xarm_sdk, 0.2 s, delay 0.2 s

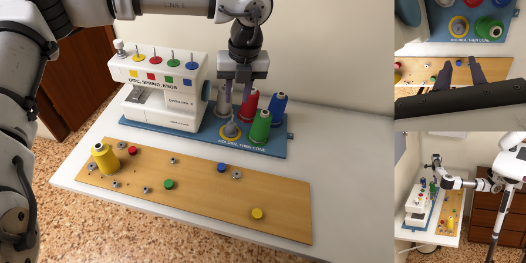R 745 -38 207, 1 0 -100, 52 -85 0, 34. Base. Camera 324 -201 588, 54 37 -76, 55 -83 -1
arm.set_servo_cartesian([744.9, -38.2, 207.1, 179.8, -0.4, 31.5])
arm.set_gripper_position(260)
base.move(0.0, 0.0, 0.0)

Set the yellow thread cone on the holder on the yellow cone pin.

arm.set_servo_cartesian([665.5, 35.9, 209.5, 180.3, 0.1, 31.4])
